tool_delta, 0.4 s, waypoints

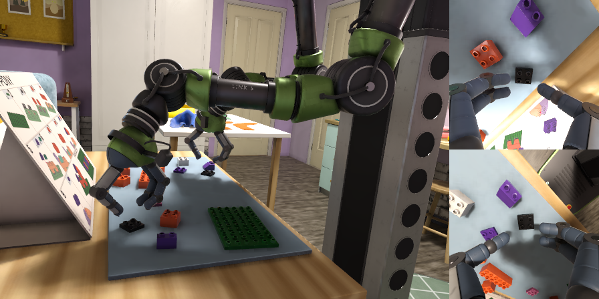R -33 228 895, -1 100 0, 92 1 -39, 42, tips 0 -30 130, 12 29 131, -12 29 131. L -149 239 530, -1 100 0, -62 0 -78, 38, tips 0 28 129, 12 -27 130, -12 -27 130. Base. Camera 278, 2 21 98, 100 -7 0

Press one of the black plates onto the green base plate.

R500500500500500500499t500500500i500500500m500500500 L500499529500500500491t500495500i500505500m500505500 B500500500
